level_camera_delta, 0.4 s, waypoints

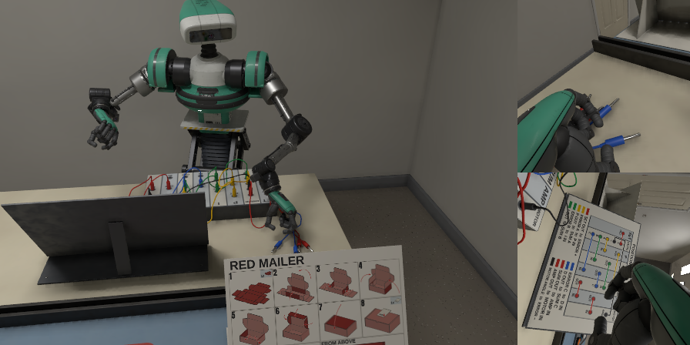R -539 651 1360, -37 59 -72, 89 -2 -46, 14, tips 17 27 106, 17 68 108, 7 44 74, -10 40 66, -22 39 60. L 68 879 1200, -20 89 -40, -90 0 44, 15, tips 17 -26 106, 17 -67 108, 7 -44 74, -10 -40 66, -21 -39 60. Base. Camera 924, 0 48 88, 100 0 0

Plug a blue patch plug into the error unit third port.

R500500500500500500501t500500500i500500500m500500499r500500499l500500499 L495501506494500503501t500499500i500499499m500500500r500500499l500500500 B500500500
